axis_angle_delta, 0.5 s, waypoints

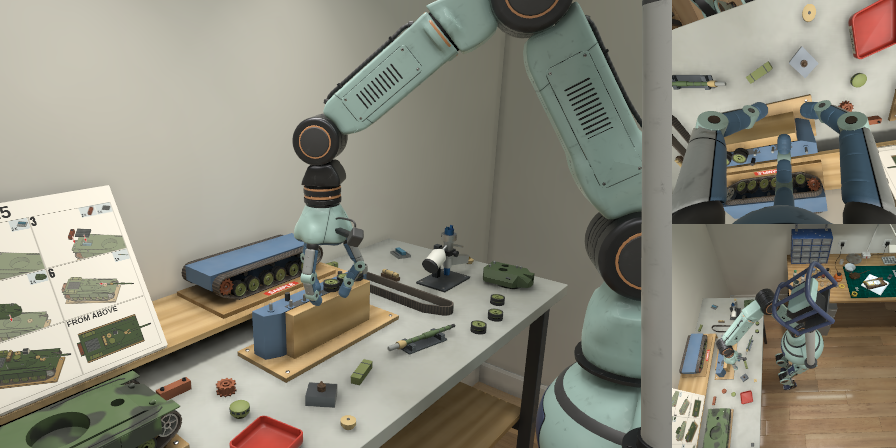R 405 143 168, -2 -1 -100, 80 60 -2, 43, tips 0 -29 147, 26 15 146, -26 15 147. Base. Camera -70 825 530, 53 -80 -28, -83 -55 0

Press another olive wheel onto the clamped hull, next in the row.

position: -6.1 -18.6 -3.9; rotation: 0.00 -0.10 0.99 5.1; thumb: 0.0 0.0 0.0; index: 0.0 0.0 0.0; middle: 0.0 0.0 0.0
base: 0.0 0.0 0.0
